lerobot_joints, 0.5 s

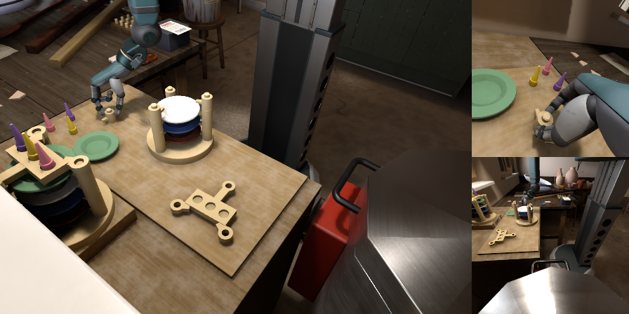R joints 30 85 93 -39 30, 535 -234 765, 26 20 -95, 60 -80 0, 12, tips 15 28 125, 15 66 125, 6 44 71. Torso joints 832. Camera 912 448 1294, -60 -40 -70, -60 80 5
{"j1.pos": 29.5, "j2.pos": 84.7, "j3.pos": 93.1, "j4.pos": -38.8, "j5.pos": 29.7, "grip.pos": 12, "thumb_x.pos": 14.8, "thumb_y.pos": 28.1, "thumb_z.pos": 124.5, "index_x.pos": 15.2, "index_y.pos": 65.9, "index_z.pos": 125.4, "middle_x.pos": 6.1, "middle_y.pos": 43.6, "middle_z.pos": 70.8, "t1.pos": 832.0}

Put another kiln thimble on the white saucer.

{"j1.pos": 27.3, "j2.pos": 82.7, "j3.pos": 90.9, "j4.pos": -30.8, "j5.pos": -4.4, "grip.pos": 8, "thumb_x.pos": 14.8, "thumb_y.pos": 31.0, "thumb_z.pos": 124.0, "index_x.pos": 15.3, "index_y.pos": 63.5, "index_z.pos": 124.8, "middle_x.pos": 6.1, "middle_y.pos": 43.5, "middle_z.pos": 70.6, "t1.pos": 831.9}
